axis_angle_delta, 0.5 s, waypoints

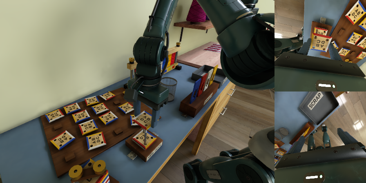R 400 -116 301, 0 0 -100, 0 -100 0, 110. L 112 481 132, 0 0 -100, 87 50 0, 58. Base. Camera -196 607 439, 81 -25 -53, -29 -96 2

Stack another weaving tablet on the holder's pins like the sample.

right position: 0.0 0.0 0.0
left position: 0.0 0.0 -3.3; rotation: 0.53 0.52 0.68 0.8; gripper: 4.8
base: 0.0 0.0 0.0
